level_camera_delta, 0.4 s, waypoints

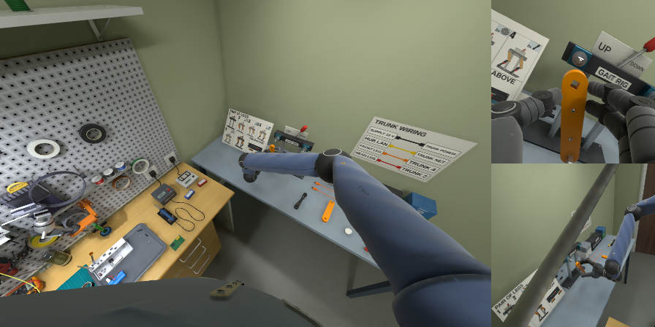R 169 726 791, 55 5 83, 77 -40 -49, 32, tips 0 -26 176, 15 28 178, -15 28 177. Base. Camera 958, 0 73 68, 100 0 0

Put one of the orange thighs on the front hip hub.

R500494506502500493485t500528488i500474491m500475491 B500500500
